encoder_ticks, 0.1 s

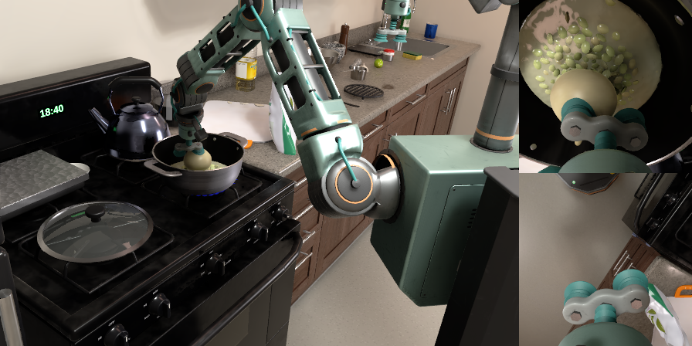R joints 154 -8 32 60 -66 -98 98, 459 25 442, 0 0 -100, 0 100 0, 40. L joints 145 15 -31 102 -17 -27 -22, 538 489 124, 26 0 -96, -2 100 0, 0. Torso joints 688. Camera -635 544 675, 87 -18 -46, -17 -98 6
3796,1958,2412,2731,1299,930,3159,40,3697,2215,1696,3204,1858,1740,1799,0,688

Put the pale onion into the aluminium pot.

3795,1957,2411,2731,1298,931,3159,40,3678,2208,1701,3211,1869,1770,1802,0,688
